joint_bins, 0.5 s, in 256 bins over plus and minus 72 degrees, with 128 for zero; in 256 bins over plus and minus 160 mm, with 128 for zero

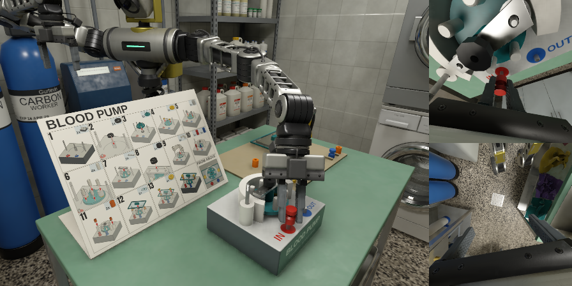R joints 122 52 -90 128 -59 98 -102, 295 -172 314, 0 0 -100, 0 100 0, 110. L joints 81 54 -92 31 100 -57 -12, 574 601 101, 40 9 -91, -23 97 0, 21. Torso joints 476. Base. Camera 1026 580 440, -88 -26 -40, -29 96 1

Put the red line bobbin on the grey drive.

128 128 128 128 128 128 128 255 126 127 129 127 129 129 127 0 128 128 128 128
